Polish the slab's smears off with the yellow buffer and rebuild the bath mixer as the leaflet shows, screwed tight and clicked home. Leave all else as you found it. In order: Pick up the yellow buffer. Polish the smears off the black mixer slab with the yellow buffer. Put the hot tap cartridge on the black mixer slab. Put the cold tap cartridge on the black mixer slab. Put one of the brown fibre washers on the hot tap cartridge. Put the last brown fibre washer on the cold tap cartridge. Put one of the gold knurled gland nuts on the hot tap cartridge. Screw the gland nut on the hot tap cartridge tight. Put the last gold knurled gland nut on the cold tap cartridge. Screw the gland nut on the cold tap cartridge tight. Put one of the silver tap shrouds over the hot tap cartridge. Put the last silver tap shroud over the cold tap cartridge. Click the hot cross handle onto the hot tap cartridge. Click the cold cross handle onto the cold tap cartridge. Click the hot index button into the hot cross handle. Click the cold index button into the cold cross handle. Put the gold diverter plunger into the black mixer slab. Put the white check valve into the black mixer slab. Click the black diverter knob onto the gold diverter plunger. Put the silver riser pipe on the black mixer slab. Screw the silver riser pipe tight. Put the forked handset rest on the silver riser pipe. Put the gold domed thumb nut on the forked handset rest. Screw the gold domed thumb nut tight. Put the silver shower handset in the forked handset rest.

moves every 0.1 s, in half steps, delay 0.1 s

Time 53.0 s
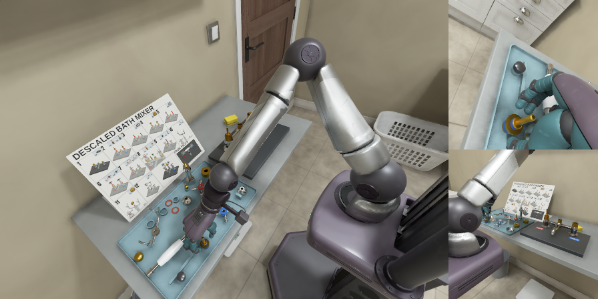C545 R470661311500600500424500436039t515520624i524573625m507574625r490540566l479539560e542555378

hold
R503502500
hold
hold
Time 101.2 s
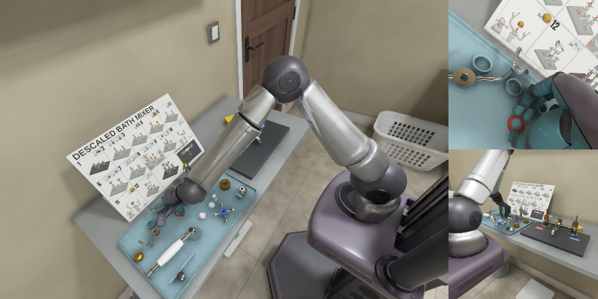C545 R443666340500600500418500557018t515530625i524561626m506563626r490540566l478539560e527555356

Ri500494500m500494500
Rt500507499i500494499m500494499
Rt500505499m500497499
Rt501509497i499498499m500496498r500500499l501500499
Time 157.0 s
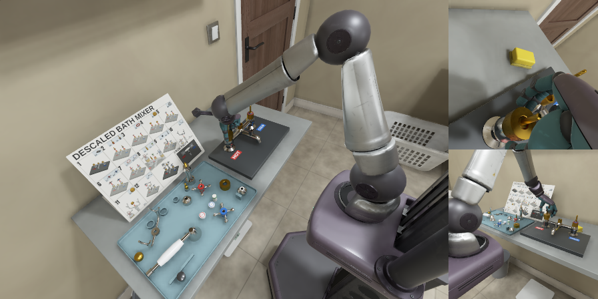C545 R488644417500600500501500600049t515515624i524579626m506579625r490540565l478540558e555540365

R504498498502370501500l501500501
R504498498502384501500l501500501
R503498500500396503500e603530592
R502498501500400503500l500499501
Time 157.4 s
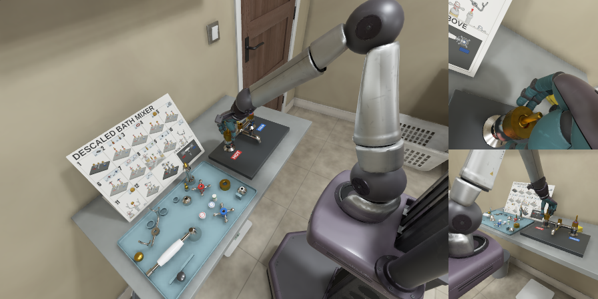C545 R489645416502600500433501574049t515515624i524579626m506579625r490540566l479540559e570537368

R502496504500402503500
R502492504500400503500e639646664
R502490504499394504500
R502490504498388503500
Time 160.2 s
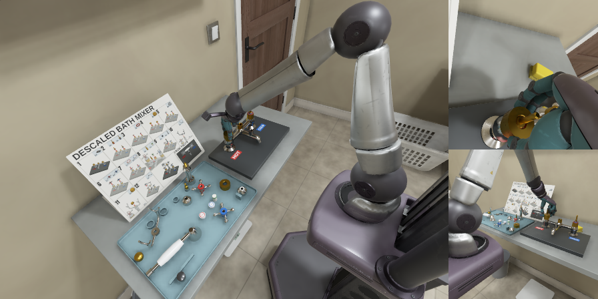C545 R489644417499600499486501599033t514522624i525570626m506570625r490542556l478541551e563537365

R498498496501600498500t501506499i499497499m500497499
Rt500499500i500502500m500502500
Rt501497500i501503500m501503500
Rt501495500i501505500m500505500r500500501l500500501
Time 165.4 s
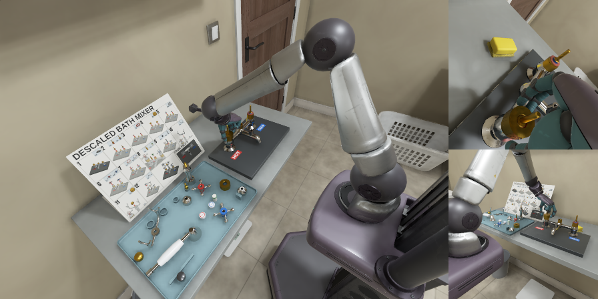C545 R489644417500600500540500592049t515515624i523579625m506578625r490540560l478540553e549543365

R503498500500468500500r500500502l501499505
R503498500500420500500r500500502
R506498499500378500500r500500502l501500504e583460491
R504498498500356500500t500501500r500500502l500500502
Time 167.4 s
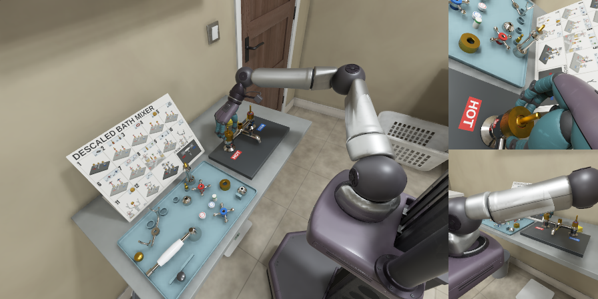C545 R489644417500600500423500436038t515520624i524574626m506572626r490540565l479539560e593590415

Rt501519496i499489498m500491497r500500497l501500497
R501500498500508500500t502528492i499485497m500486495
R501498498500550500500t503528491i499485496m500485494r500500497l501501497e534468486
R501498498500596500500t503530491i498483496m499484495r500500497l501500497
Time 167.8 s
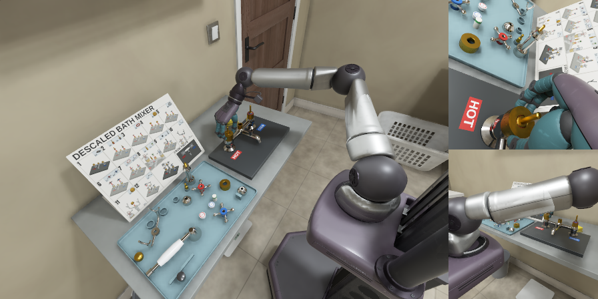C545 R489645417500600500422500438034t515523624i524572625m506571625r491540563l479539557e593590415

R502498497500622500500m499484495
R501498496500626500500r500500497l500500498
R501500496502618501500e461314387
R501502496502608501500t504530490r499501498l500501498
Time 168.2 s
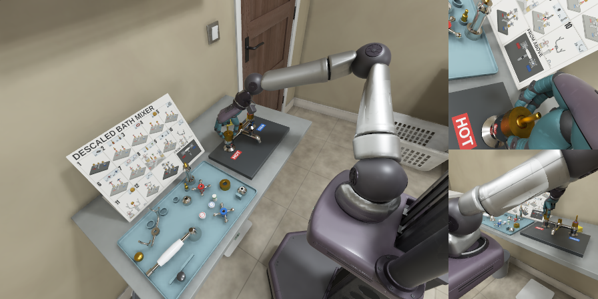C545 R489645417501600500400501499034t514522624i524571625m506571625r491540559l479539554e600572407

R502502497500598503500
R502502497500594503500
R502500497502592501500t506531490r500501499l500501499
R502498497500592500500
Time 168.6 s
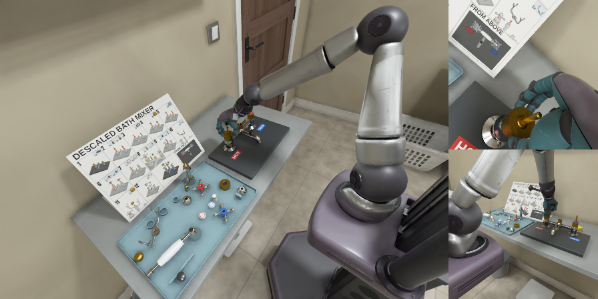C545 R489645417501600500416501554033t513523624i524571625m506571625r490540558l479540553e584544384

R501498498502592501500e404468402
R501498498502606501500t506530490r500501499l500501499
R500498497502626501500
R498498499503644500500
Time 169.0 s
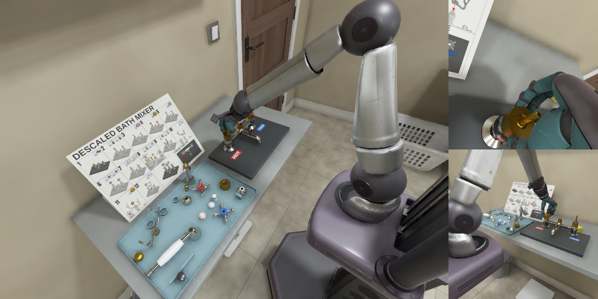C545 R489645417500600499458501591034t515522624i524571625m506570625r490542557l478541551e567536365

R500498497501650498500t504528491i498485496m500486495r500501499e398542507
R500498497501618498500t502513497i499494499m500494498
R500498497501570498500t501500500i500501500m500501500r500499500
Rt501498500i500503500m500502500r500499501
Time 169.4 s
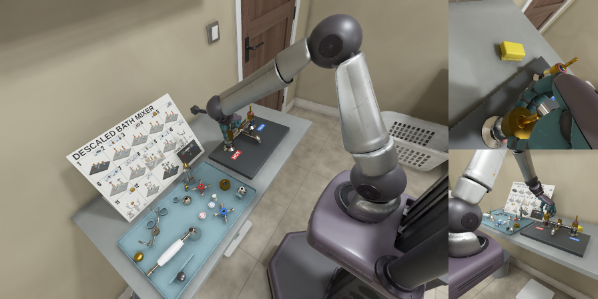C545 R489645417500600500533500594035t514521624i524571625m506571625r490542556l478542551e552541364

Rt501496500i500505500m500504500
Rt501493500i500507500m500506500r500500503l500499501
Ri500505500m500506500r500499504l501498505
Rt500497500i500502500m500503500r499501505l500499504
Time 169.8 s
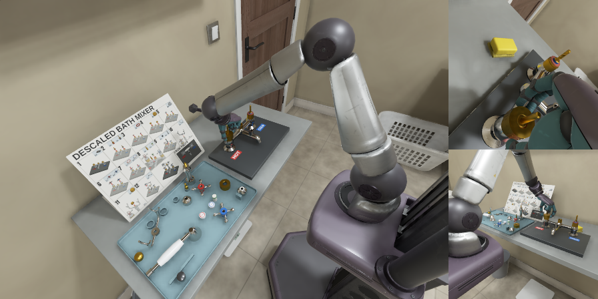C545 R489645417500600500539500592047t515516624i524578626m506577626r491541558l478541552e549543365

Rr500499505l500499502
R503500500500466500500t500501500r500499505l501498503
R503500500500418500500
R504498501500378500500
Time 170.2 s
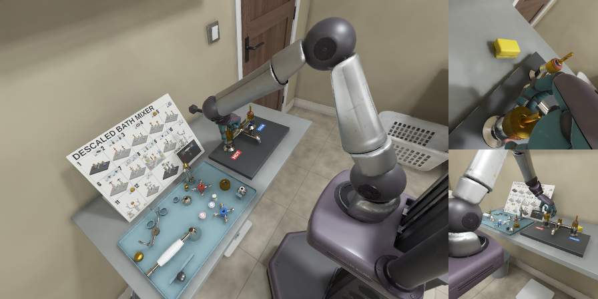C545 R488645417500600500531500595049t515515624i524579626m506579626r490540565l479539557e549542365

R504498498500358500500l500500501e594464500
R505498496500364500500
R504498498499380502500l500501501
R504498498500394503500i499500500
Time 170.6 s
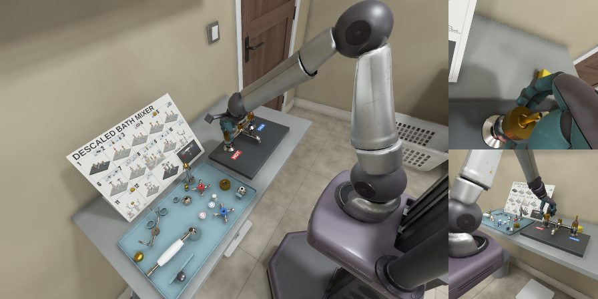C545 R489645417501600500456501590049t515515624i524579626m506579626r490540566l479538558e563536364

R502498501500404503500l500501501e602532597
R502498501500406503500
R500496503500408503500
R500492503499406504500
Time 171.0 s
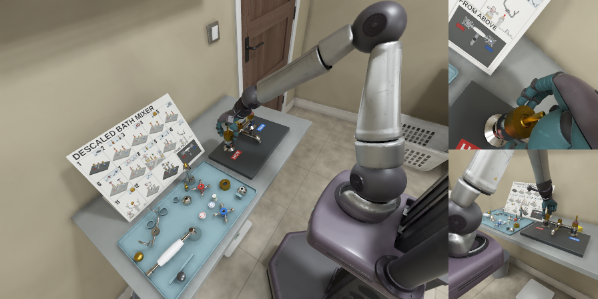C545 R489646416502600500414502551049t515515624i523579625m506579626r490540566l479539559e578540378

R502490504499400504500
R502490504499394504500t500501500i500499500m500498500
R502492504499380502500t500505500i500495500m500495500e539696616
R502496501499368502500m500494500e483684593
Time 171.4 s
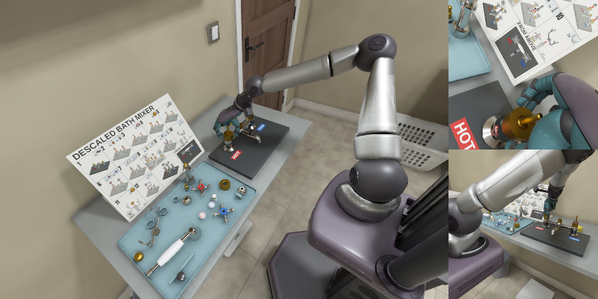C545 R489645417501600501400501495048t515515624i523578626m506578626r490540566l479539559e598564403

R503500500499386502500t500504500i500495500m500494500
R501500498499428502500t500504500i500495500m500494500
R502500497t500504500i500495500m500499500
Rt500499500i500499500m500499499
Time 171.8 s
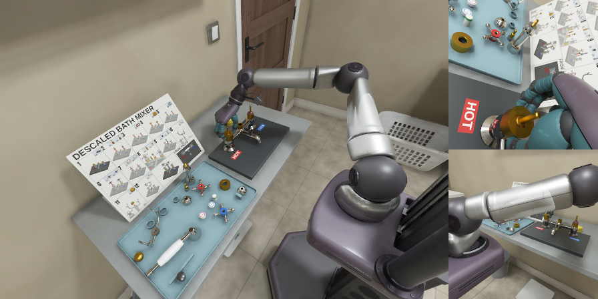C545 R489645417500600500419500441037t515520624i523573626m506572626r490540566l479539559e595589415

Rt501512498i500494499m500493498r500500499l500500499
Rt502524494i499488497m500487496r500500497l500500497
R501498498500508500500t503531490i498484495m500484494
R501498498500542500500r500500497l501501497
R501498498500578500500t503531490i498483496m499483494r500500497e543426467
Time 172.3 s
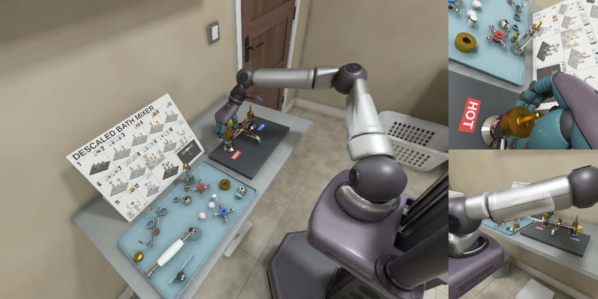C545 R489645417500600500420500440034t515522624i524571625m506571625r490540563l479539557e594589415

R502498497500606500500l501501498
R502498497500612500500t504530490r500500497l500500498
R501498496502602501500e479344410
R502500497502588501500t505531490r500501497l500500498
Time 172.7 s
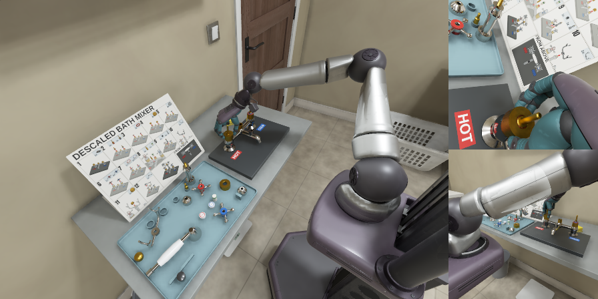C545 R489645417501600500401501488034t514522624i524571625m506571625r490540560l479540554e600573407

R501500496502576501500
R501498498502568501500
R501498498502546501500r499501499l500501499
hold
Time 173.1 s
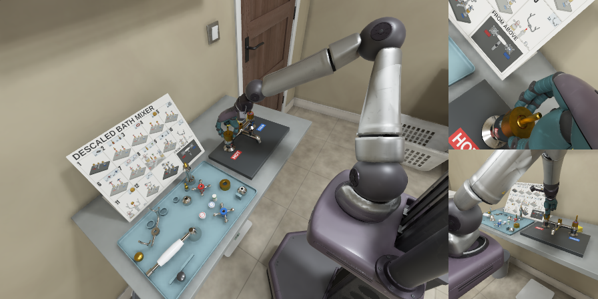C545 R489645417500600500406500535034t513522624i524571625m506571625r491541557l479540552e590550391

R501498498500508500500
Rr500501499l500501499
R501498498500502500500
hold
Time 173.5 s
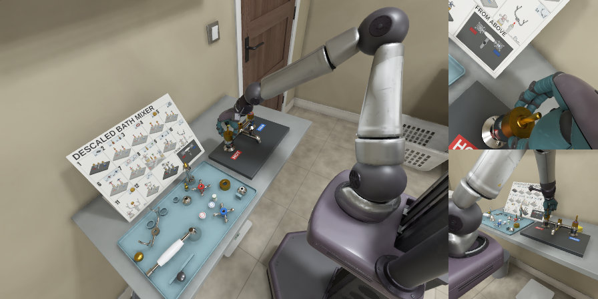C545 R489645417500600500410500544034t513522624i524571626m506571625r490542556l478542551e586545385

hold
R501498498500504500500t507531489r500501500
R501500498500526500500
R501500496500552500500
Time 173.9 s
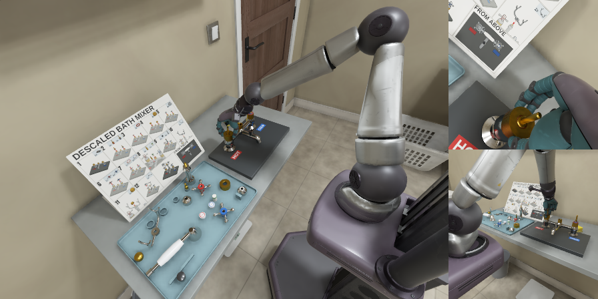C545 R489645417500600500411500545034t514522624i524571626m506571625r490542556l478542551e586545385

R501500496500570500500
R501498496500574500500e410462405
R500498497500556500500
hold
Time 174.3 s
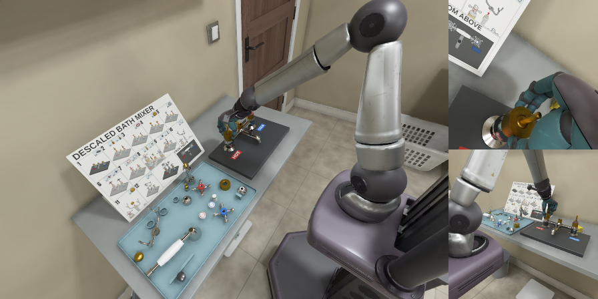C545 R489645417500600500430500572034t514522624i524571626m505571625r490543556l478542551e572537370

R501498498
hold
hold
R500498497500526500500
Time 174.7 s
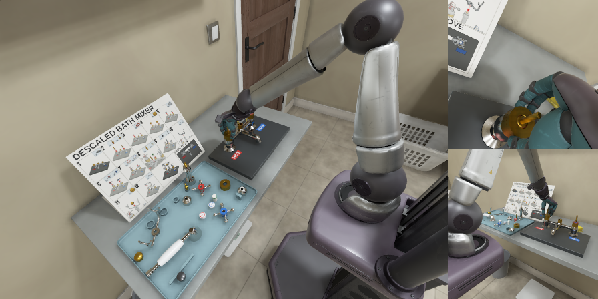C545 R489645417500600500440500580034t514522624i524571626m506570625r490543556l478542551e568536366

R500498497500552500500
R500498497500574500500
R500498497500576500500
R501498496500556500500
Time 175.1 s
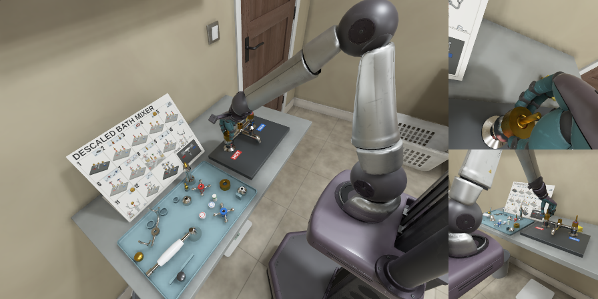C545 R489645417500600500460500592034t513522624i524571626m506571625r490543556l478542551e564536363

hold
R502498497500512500500t510531490
hold
hold
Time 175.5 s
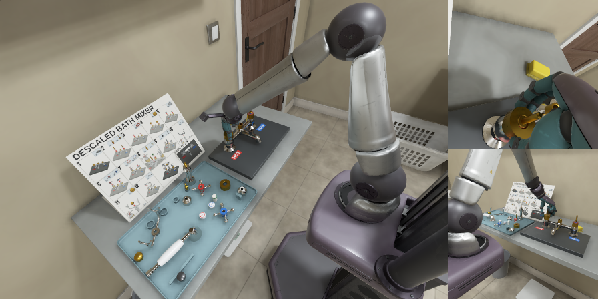C545 R489645417500600500482500598034t512523624i524570626m506572626r490543556l478542551e559537362

hold
R501498498500528500500
R501498498500554500500t511531490i497483495e465518509
R501500498500574500500
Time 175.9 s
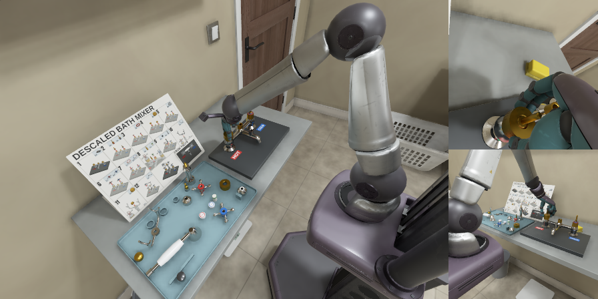C545 R489645417500600500485500599034t513522624i524570626m506572626r490543556l478542551e559537362

R504500498500578500500
R505500496498558499500
hold
Rm499480493
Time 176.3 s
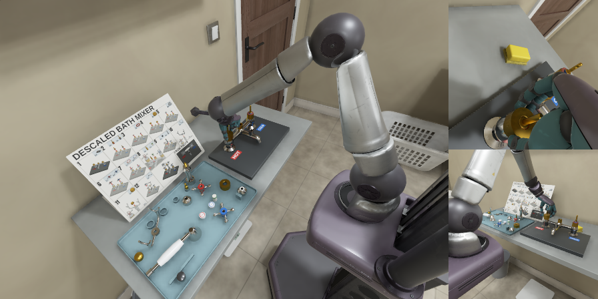C545 R488645417499600501524500597033t514523624i524570625m506573626r490543556l478542551e551541363

hold
hold
R508500496500514500500
R507500498500522500500
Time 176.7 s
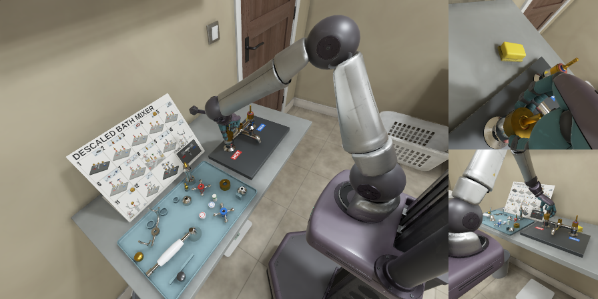C545 R488645417500600500528500596033t513523624i524570625m507573626r490543556l478542551e551541363

R507500498500528500500
R508500496498530499500t511530490
hold
R508500496
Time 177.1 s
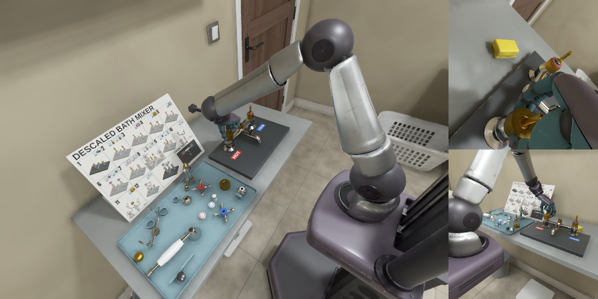C545 R488645417499600501540500591033t513523624i524569625m507573626r490543556l478542551e548542364

Rt513530489i497485495m498479492
hold
hold
Rt507516496i498492498m499489497
